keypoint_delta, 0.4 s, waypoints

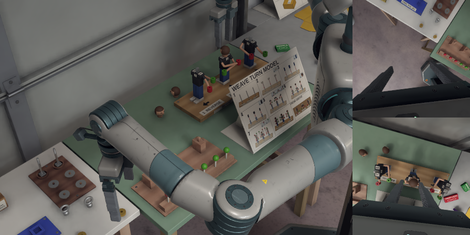R 144 1115 1792, -1 100 0, 66 1 75, 53. L -185 976 843, 0 100 0, 17 0 99, 128. Base. Camera 1357, -3 65 76, 100 5 0

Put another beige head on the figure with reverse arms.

R410495441550500476452499524 L499500500
